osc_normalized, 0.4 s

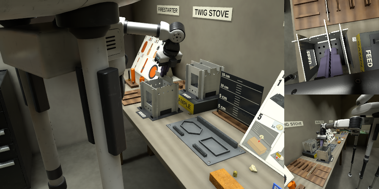R 698 128 181, 16 42 -89, 93 -37 0, 1. Base. Camera -136 -484 520, 68 62 -39, 65 -75 -4

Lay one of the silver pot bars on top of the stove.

[0.006, -0.001, -0.124, 0.000, 0.000, 0.000, 1.00, 0.000, 0.000, 0.000]
